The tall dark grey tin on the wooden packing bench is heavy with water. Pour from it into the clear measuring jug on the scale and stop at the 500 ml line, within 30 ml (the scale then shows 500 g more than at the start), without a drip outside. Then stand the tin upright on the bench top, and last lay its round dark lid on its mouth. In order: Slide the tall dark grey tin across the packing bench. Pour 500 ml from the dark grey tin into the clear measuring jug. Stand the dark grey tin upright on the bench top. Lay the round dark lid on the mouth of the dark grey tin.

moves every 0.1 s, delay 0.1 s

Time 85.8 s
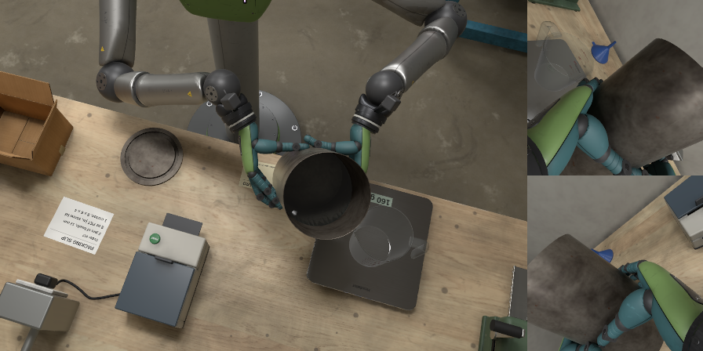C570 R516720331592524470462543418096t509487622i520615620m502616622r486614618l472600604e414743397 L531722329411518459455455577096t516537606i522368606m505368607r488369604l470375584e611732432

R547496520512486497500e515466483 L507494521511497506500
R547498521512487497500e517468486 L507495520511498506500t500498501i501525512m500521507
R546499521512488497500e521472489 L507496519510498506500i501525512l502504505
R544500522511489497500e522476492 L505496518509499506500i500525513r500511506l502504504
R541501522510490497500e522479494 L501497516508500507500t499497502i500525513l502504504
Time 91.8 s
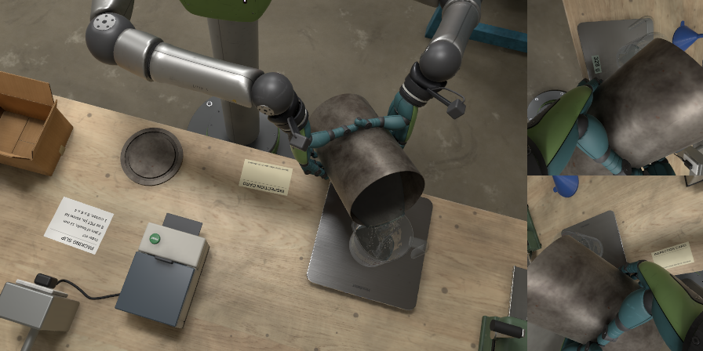C570 R540719342589543510465583457096t509487622i520615620m503617621r486615618l472601604e430686386 L553723346414533462457412521096t516537606i521369606m504369608r487369604l469375583e616721441

R519497510503498494500 L485492499499502505500
R519496510 L485491500
L485491500499502504500l500500499
R519497510502498493500 L484491500499502504500
R519497510503498493500 L485492499499502505500t498494504
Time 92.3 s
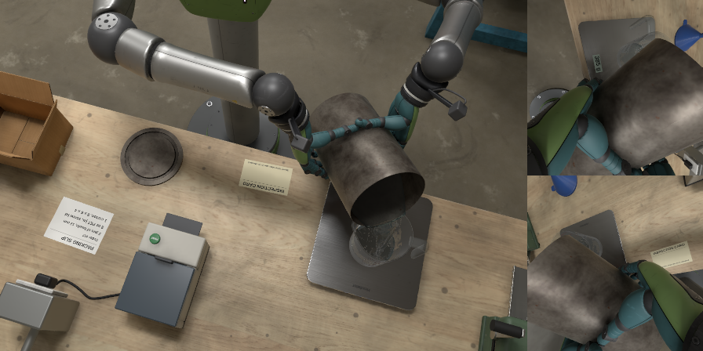C570 R540718342589544511464584459096t509487622i520615620m503617621r486615618l472601604e431686386 L553722345414533462458412519096t515537606i521369606m504369608r488369604l469375583e617718440

R519497510503498494500 L485492500499502505500i501530514m500531509l500499500
R519497510 L485492500499502505500
R519496510503498494500 L485492500499502505500
L485492499499502504500r500511507
R519497510 L485492499499502504500
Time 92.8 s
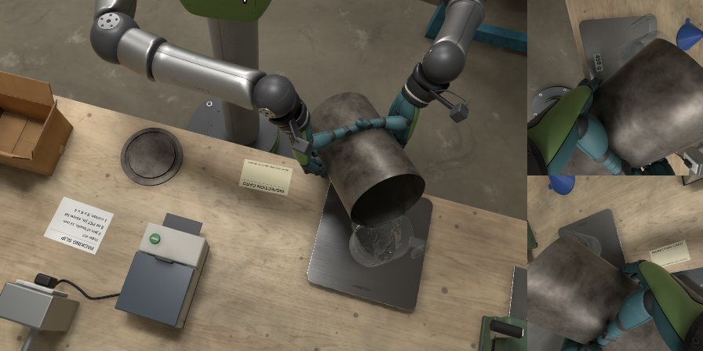C570 R540718342589544512463584461096t509488622i520615620m503617621r486615618l472601604e432686387 L553722345413533463458411518096t515537606i521369606m504369608r488369604l469374583e617717439

R519497510502498493500
Ll500501501
L485493500
Li500530514
Lm499531509r500511506
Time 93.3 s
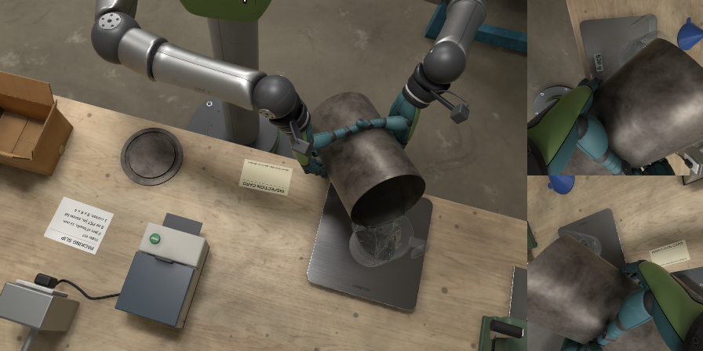C570 R540717342589544512463585461096t509488622i520615620m503617621r486615618l472601604e432686387 L554721345413533463458411517096t515537606i521369606m504369608r488369605l469375584e617716439

hold
hold
hold
hold
hold
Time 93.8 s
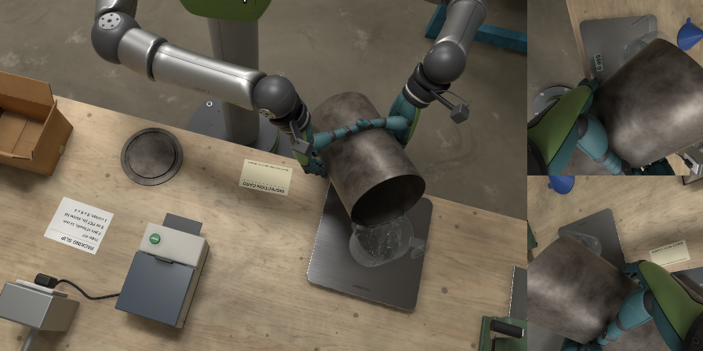C570 R540717342589544512463585461096t509488622i520615620m503617621r486615618l472601604e432686387 L554721345413534463458411517096t515537606i521369606m504369608r487369605l469375584e617716439

Lt498493504
R519499511
hold
hold
Lt499493505
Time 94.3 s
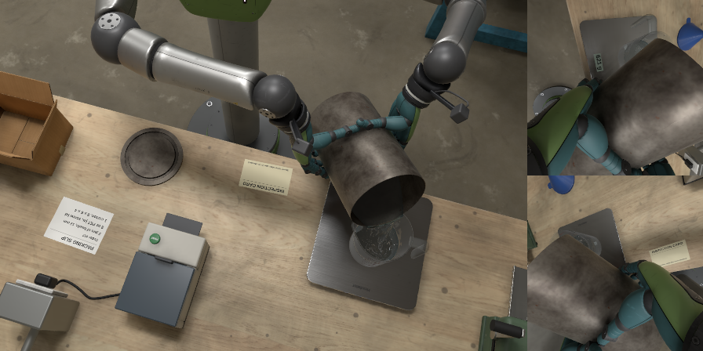C570 R540718342589544512463585461096t509487622i520615620m503617621r486615618l472601604e432686387 L554721345413534463458411517096t515537605i521369606m504369608r487369605l469375584e617716439

Lr500511505
R519499511501499493500 L484494501
R518502512498499492500 L484497502495502504500t499493505
R518505513494498492500 L484500502491502503500
R518509514491497491500 L483503503487502501500t498492505
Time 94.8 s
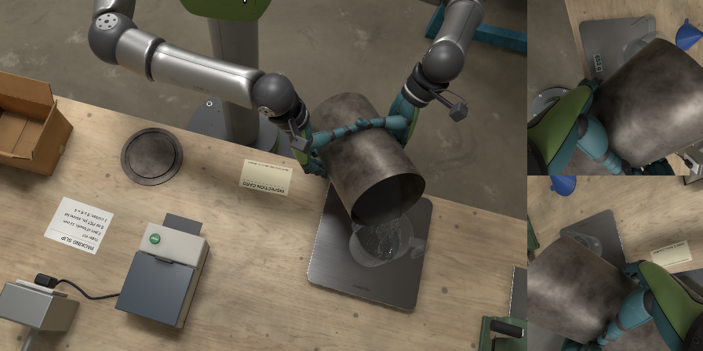C570 R540718342589543510464584458096t509487622i520615620m503617621r486615618l472602604e431686386 L553722345413533462458412520096t515537606i521369606m504369608r487369604l469375584e617718439

R517511515489497490500 L483505504485502500500
R517509515491498490500e494505499 L483503503488502501500
R518505513494498491500 L483499502491503502500r501511506
R518502512496497492500 L484496501492503503500
R518501511496497492500 L483496501493503503500m500531509
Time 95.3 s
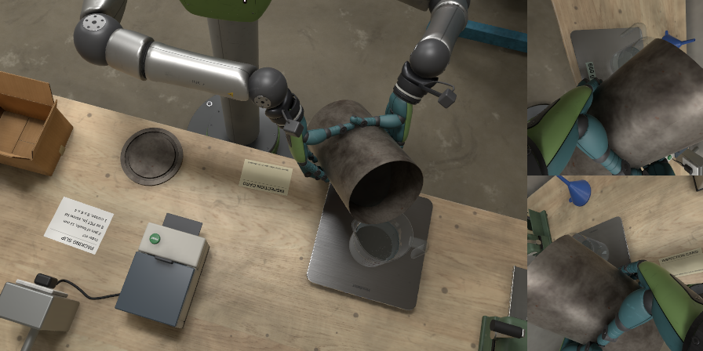C570 R540723344592540503469577444096t509487622i520615620m503617621r486615618l472601604e424686386 L553727346415531456453419535096t514537606i521369606m504369607r487369604l469375584e614730445

R518501511496497493500 L483496501493503503500
R518502511496497493500 L483496501493503503500t500492506r501511507
R518502511495497492500 L483497501493504503500
R517501510495497492500e502515498 L482496500492504502500l501501502
R509497508494497492500e495520498 L474491498490504502500l500499500
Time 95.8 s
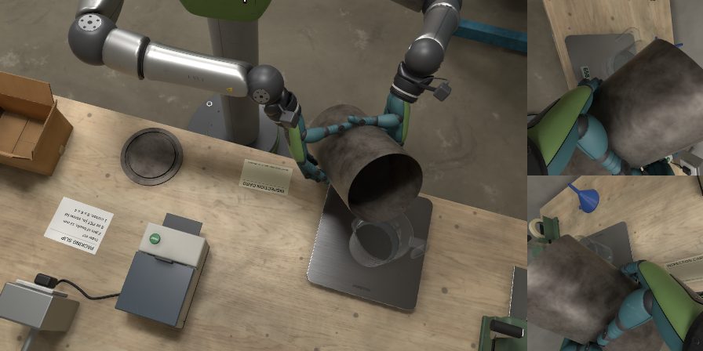C570 R539725344593537499471571436096t509487622i520615620m503617621r486614618l472601604e422686386 L553728346416528453450425543096t514536606i521369606m504369607r488369604l469375584e612736449

R500492506491497491500e485524498 L464487495489505501500t501492505l500500501
R493490504489498491500e481525499 L458485492487507501500l500500501
R492491503489500491500e481529500 L456485490486509501500
R493492501489501491500e484536501 L456486490486510501500
R492493501488501492500e486543503 L455487489486511501500t501492506
